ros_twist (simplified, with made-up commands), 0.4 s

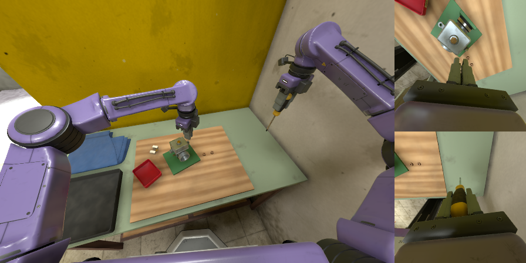R 528 -360 328, 0 0 -100, 31 -95 0, 30. L 511 8 198, 0 0 -100, 87 -50 0, 8. Base. Camera 129 -6 639, 67 -4 -74, -7 -100 0

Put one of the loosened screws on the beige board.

right_twist: {linear: {x: 0.000, y: 0.000, z: 0.000}, angular: {x: 0.00, y: 0.00, z: 0.00}}
right_gripper: {position: 0.000}
left_twist: {linear: {x: 0.030, y: -0.104, z: -0.028}, angular: {x: 0.01, y: -0.01, z: -1.32}}
left_gripper: {position: 0.000}
cmd_vel: {linear: {x: 0.000, y: 0.000}, angular: {z: 0.000}}
